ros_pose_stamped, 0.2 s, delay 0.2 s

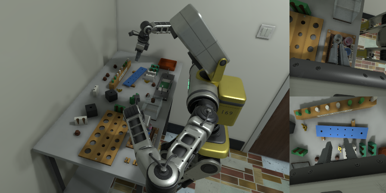R 438 -360 172, 21 0 -98, 0 -100 0, 32. L 300 130 112, -5 -58 -81, -100 7 0, 4. Base. Camera 179 792 833, 13 -76 -64, -97 -22 6
right_pose: {position: {x: 0.4379, y: -0.3602, z: 0.1717}, orientation: {x: -0.995, y: 0.001, z: -0.105, w: 0.001}}
right_gripper: {position: 0.0323}
left_pose: {position: {x: 0.3001, y: 0.1297, z: 0.1115}, orientation: {x: 0.648, y: -0.697, z: 0.208, w: 0.227}}
left_gripper: {position: 0.0041}
base: {forward: 0.0000, left: 0.0000, turn_left: 0.000}

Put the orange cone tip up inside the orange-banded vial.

left_pose: {position: {x: 0.2997, y: 0.1294, z: 0.0885}, orientation: {x: 0.649, y: -0.696, z: 0.211, w: 0.226}}
left_gripper: {position: 0.0059}
